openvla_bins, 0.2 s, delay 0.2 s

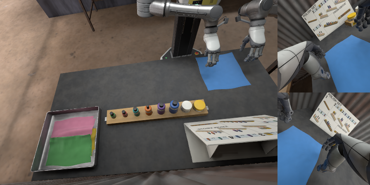R 414 -196 796, 12 50 85, 7 85 -52, 66, tips 12 10 134, 25 91 135, 6 92 135, -11 93 132. L 609 -221 782, 12 51 85, -7 -85 52, 65, tips 12 -10 134, 25 -92 135, 6 -92 135, -11 -92 132. Base. Camera 759, -12 -49 -86

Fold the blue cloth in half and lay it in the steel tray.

131 142 138 128 128 128 162 128 128 128 128 128 128 128 128 128 128 128 128 132 141 139 128 128 128 161 128 128 128 128 128 128 128 128 128 128 128 128 128 128 128
